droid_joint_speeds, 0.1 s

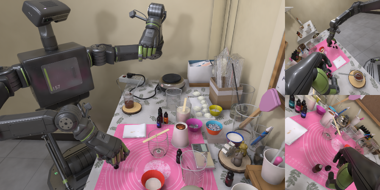R joints 86 28 -87 88 -102 55 -165, 557 -25 34, 0 -1 -100, 69 73 -1, 17, tips 17 24 106, 17 70 108, 6 44 74, -10 40 66, -21 39 60. L joints 74 68 -24 107 117 -104 3, 344 291 263, -17 -13 -98, -64 77 1, 20, tips 17 -22 107, 17 -72 108, 7 -44 74, -10 -41 66, -22 -39 59. Torso joints 235. Camera 1001 -206 550, -70 52 -49, 62 78 -7

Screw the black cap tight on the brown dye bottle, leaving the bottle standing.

[0.03, 0.01, -0.03, 0.08, -0.08, 0.02, 0.11, 0.82, 0.000, 0.000, 0.000, 0.000, 0.000, 0.000, 0.000, 0.000, 0.000, 0.000, 0.000, 0.000, 0.000, 0.000, 0.000, 0.00, 0.00, 0.00, 0.00, 0.00, 0.00, 0.00, 0.79, 0.000, 0.000, 0.000, 0.000, 0.000, 0.000, 0.000, 0.000, 0.000, 0.000, 0.000, 0.000, 0.000, 0.000, 0.000, 0.000]
